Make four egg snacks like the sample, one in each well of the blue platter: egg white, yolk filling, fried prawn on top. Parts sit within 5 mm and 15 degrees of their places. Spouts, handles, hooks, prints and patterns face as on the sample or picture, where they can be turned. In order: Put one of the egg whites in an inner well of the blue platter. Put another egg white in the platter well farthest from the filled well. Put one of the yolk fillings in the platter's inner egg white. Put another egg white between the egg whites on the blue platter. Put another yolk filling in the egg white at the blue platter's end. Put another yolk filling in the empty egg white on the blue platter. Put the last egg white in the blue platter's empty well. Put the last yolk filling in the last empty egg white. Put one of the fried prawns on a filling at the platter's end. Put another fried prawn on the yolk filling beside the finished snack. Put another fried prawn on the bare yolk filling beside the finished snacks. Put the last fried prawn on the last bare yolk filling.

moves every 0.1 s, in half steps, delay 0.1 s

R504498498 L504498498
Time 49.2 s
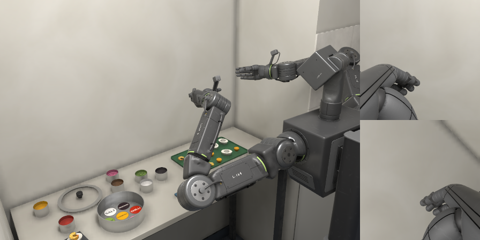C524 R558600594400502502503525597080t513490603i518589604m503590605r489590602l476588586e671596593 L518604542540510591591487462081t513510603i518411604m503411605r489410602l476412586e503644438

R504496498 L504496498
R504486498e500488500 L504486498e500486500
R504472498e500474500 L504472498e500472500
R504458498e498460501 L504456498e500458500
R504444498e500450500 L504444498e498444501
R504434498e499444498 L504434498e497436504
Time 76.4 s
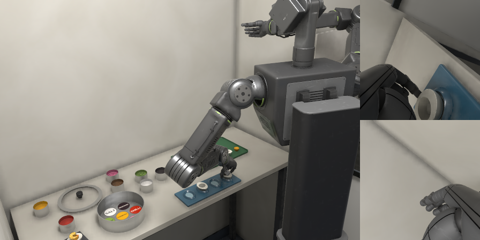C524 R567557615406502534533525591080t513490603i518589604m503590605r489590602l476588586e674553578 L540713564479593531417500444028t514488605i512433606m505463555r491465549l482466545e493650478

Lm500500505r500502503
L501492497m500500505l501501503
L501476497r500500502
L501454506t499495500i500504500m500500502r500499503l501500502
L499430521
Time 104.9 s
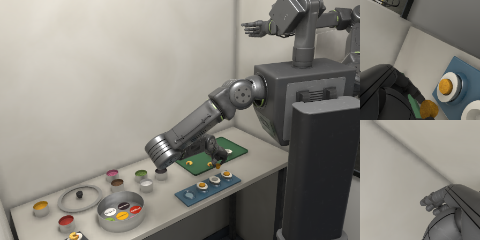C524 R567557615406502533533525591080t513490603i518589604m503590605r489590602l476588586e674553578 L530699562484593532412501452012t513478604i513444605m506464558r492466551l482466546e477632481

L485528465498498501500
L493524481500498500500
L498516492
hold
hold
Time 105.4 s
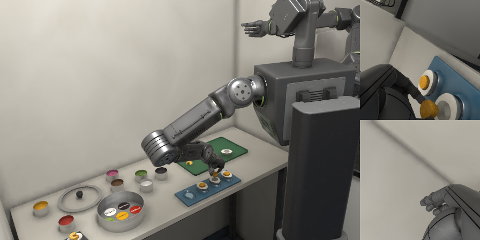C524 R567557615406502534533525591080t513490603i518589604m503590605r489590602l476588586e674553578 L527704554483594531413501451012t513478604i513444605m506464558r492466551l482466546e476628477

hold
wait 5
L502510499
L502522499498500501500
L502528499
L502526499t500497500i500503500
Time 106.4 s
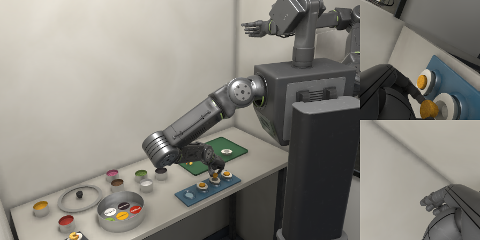C524 R567557615406502534533525591080t513490603i518589604m503590605r489590602l476588586e674553578 L527706555483594531413501451012t513478604i513444605m506464558r492466551l482466546e476629477

L501518497t500499500i500501500
L501510497t500501500i500499500
Li500499500
Lt500502500i500498500
L502500499t500502500i500498500
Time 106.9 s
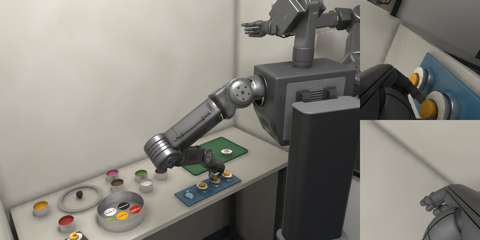C524 R567557615406502534533525591080t513490603i518589604m503590605r489590602l476588586e674553578 L527710554483594530413500451013t513479604i513443605m506464558r492466551l482466546e478631478

hold
Li500498500m500500502r500500501l500500501
Lt500501500r500500502
Lm500500502
Li500499500m500500502r500500502l500501502
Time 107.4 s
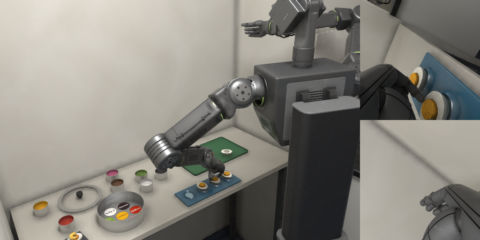C524 R567557615406502534533525591080t513490603i518589604m503590605r489590602l476588586e674553578 L527710555483594530413500451017t513481604i513440605m506464559r492466552l482466547e478632478

L502490499500498500500t500501500m500500502
L502476499m500500502r500500502l501501502
L505458506496492497500t500506500i499494500e498494492
L510444520491484495500t500511500i499489500l500500501
L517444543487476491500i500490500r500501501l500500501
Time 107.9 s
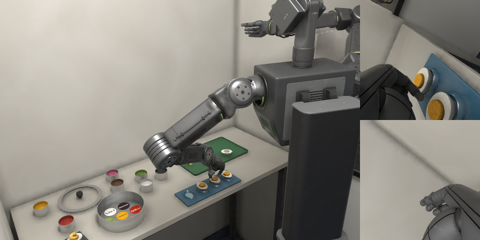C524 R567557615406502534533525591080t513490603i518589604m503590605r489590602l476588586e674553578 L527706555483594529414500449021t512484604i513437605m506464562r492466555l482467549e477631477

L523452571480468487500m500500501
L530468594479464484500
L536480609480462481500i500499500
L538490615481460480500
L536494616481460480500
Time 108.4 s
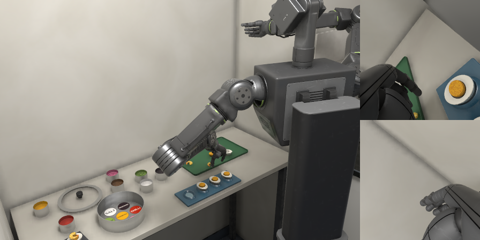C524 R567557615406502534533525591080t513490603i518589604m503590605r489590602l476588586e674553578 L532699571488598513428500431034t512493604i513429605m506464563r492467556l482467550e483642484

L537496613482460477500
L537496613484460477500
L536496614486460476500
L536498614488460475500
L535498612488460475500
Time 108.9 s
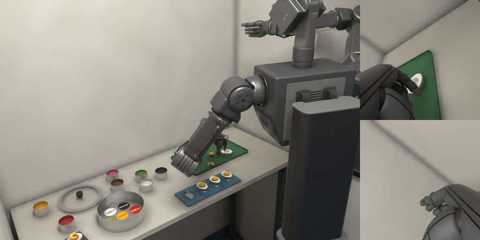C524 R567557615406502534533525591080t513490603i518589604m503590605r489590602l476588586e674553578 L539699593502600499449500414034t512493604i513428605m506464563r492467556l482467550e497657504

L534500610490460474500
L530506603492462475500
L527518591494464478500
L520530573497468479500
L513540549498472483500
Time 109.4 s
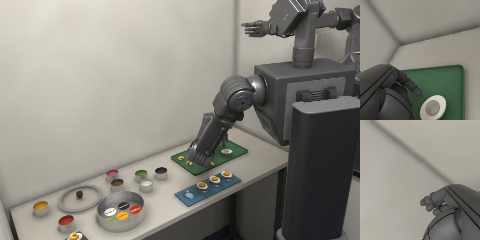C524 R567557615406502534533525591080t513490603i518589604m503590605r489590602l476588586e674553578 L546700614520598493473499404034t512493604i513428605m506464563r492467556l482467550e510661522

L505544529500478487500
L501540511500484491500
L499528503501490493500
L499516498501494497500
hold
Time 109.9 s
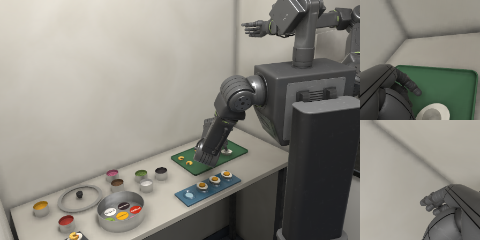C524 R567557615406502534533525591080t513490603i518589604m503590605r489590602l476588586e674553578 L548707620529596496485500401034t512493604i513428605m506464563r492467556l482467550e517662525

hold
hold
hold
L498512496500502500500
L498526496499502498500
L498532496
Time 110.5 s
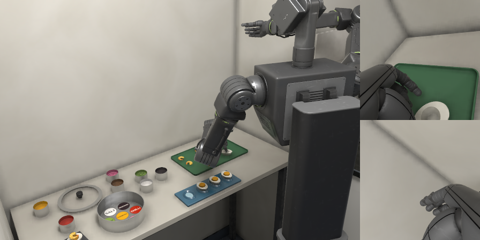C524 R567557615406502534533525591080t513490603i518589604m503590605r489590602l476588586e674553578 L548709620529596496486500401034t512493604i513428605m506464563r492467556l482467550e517662525

L498530496499502498500t500496500i500503500
L499522498t500494500i500505500
L501514497t500494500i500505500
L501508497t500495500i500505500
Lt500496500i500505500
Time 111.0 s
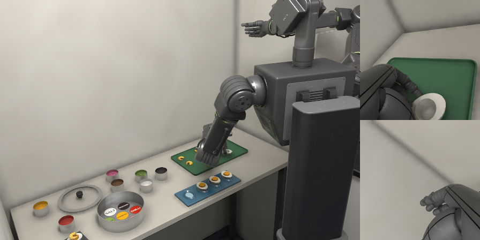C524 R567557615406502534533525591080t513490603i518589604m503590605r489590602l476588586e674553578 L547714620530595495485500401027t512488604i513433605m506464563r492467556l482467550e518662526

Li500505500
Lt500498500i500503500m500500499
Lt500495499i500505499m500500498r500500498l500500498
Lm500500497
Lt501493499i501507499m500500497r500500497l501500498
L499496498t500494500m500500497l501500498
L499482498m500500497r500500498
L498464496500502500500r500500498l500500498
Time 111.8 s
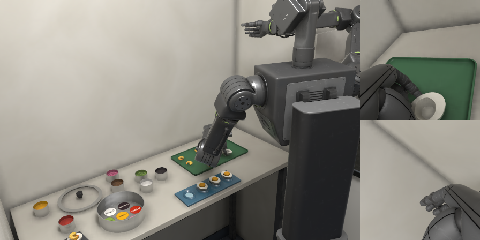C524 R567557615406502534533525591080t513490603i518589604m503590605r489590602l476588586e674553578 L548715619530595495485500401024t513486604i513436605m506464559r492467553l483467548e518662526

L495438489500510500500
L487420478500516500500m500499498l500499499
L470422448502524499500
L450436415500528500500r499499499
L435460389500532500500
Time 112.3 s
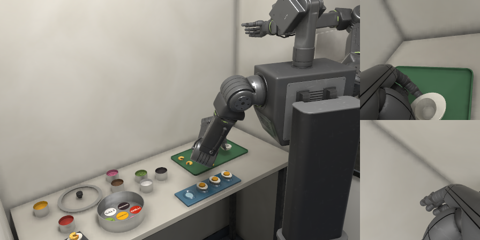C524 R567557615406502534533525591080t513490603i518589604m503590605r489590602l476588586e674553578 L546703617530595493478500402025t512486604i513436605m506463556r492467551l482467546e513661524

L428478375500532500500e420478405
L425492370500534500500e425472401
L425498370499534498500
L425500370499534498500
L425500370499534498500
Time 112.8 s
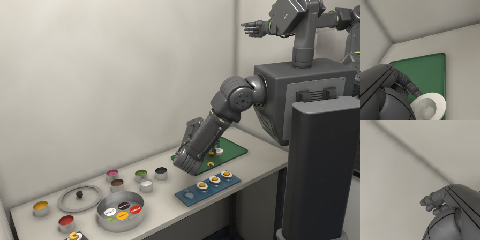C524 R567557615406502533533525591080t513490603i518589604m503590605r489590602l476588586e674553578 L532699593527596488458500409025t512486604i513436605m506463555r491466550l482466546e497657505

L423500370498532501500
L423498370498532501500
L425498370498532501500
L425498370500534500500
L425500370499534498500e469432424
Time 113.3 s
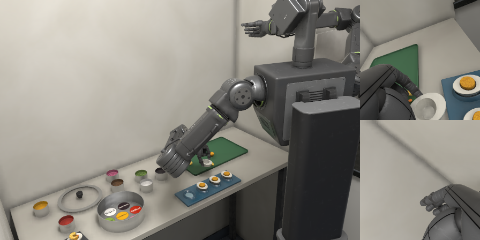C524 R567557615406502533533525591080t513490603i518589604m503590605r489590602l476588586e674553578 L516699568524595482439500421025t512486604i513436605m506463555r491466550l482466546e485645486

L426500371499532498500e479436430
L430506380498530501500t501493499i500505499r500499499l500499499
L438512392498528501500
L452526415498524501500
L464538435498520501500
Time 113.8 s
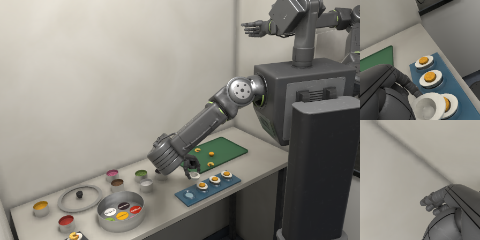C524 R567557615406502533533525591080t513490603i518589604m503590605r489590602l476588586e674553578 L502699543520595478424501435024t512486604i513435605m506463555r491465550l482466545e481632472

L479542461498516501500
L490538480498512501500e495506513
L498526492e494502514
hold
hold
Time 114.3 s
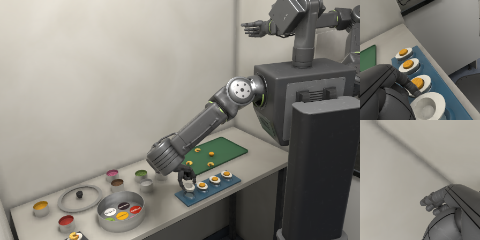C524 R567557615406502534533525591080t513490603i518589604m503590605r489590602l476588586e674553578 L497707535517595475417500444024t513486604i512435605m506463555r492465550l482465545e481632471

hold
hold
hold
L502510499500504500500
L502522499500508500500
L502528499
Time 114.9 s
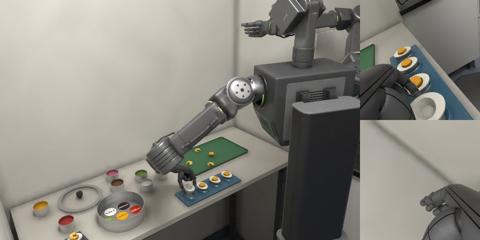C524 R567557615406502534533525591080t513490603i518589604m503590605r489590602l476588586e674553578 L497708535517595475417500444024t513486604i512435605m506463555r492465550l482465545e480632472

L500526500501506502500t500496500i500505500
L500516500t500499500i500502500
L501510497t500501500i500499500
Lt500501500
Lt500502500i500498500
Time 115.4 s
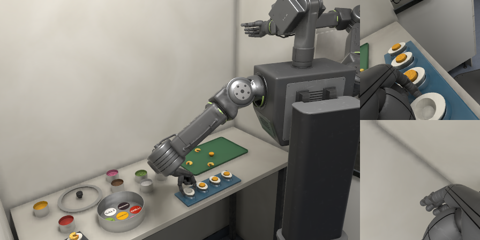C524 R567557615406502534533525591080t513490603i518589604m503590605r489590602l476588586e674553578 L496712535516595474415500448026t512487604i512434605m506463555r492465550l482465545e481635474

Lt500502500i500497500
Lt500504500i500496500
Lt500504500m500501503r500500502l500501502
Lm500501504r500500503
L502490499m500500505r500500503
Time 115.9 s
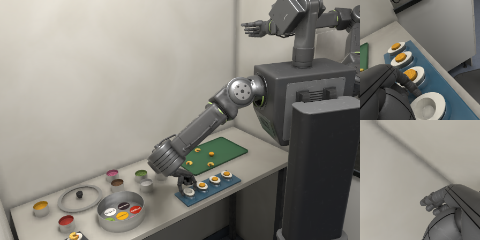C524 R567557615406502534533525591080t513490603i518589604m503590605r489590602l476588586e674553578 L496713535515595474415500448031t512490604i512430605m506463556r492465550l482466545e481635474

L504474498m500500504r500500503l500500501
L505450506505498502500t500495500i500506500m500500503r500501503l501501504
L511428519510494506500r500501503
L523426547516490510500
L537438580519488511500t500499500i500501500
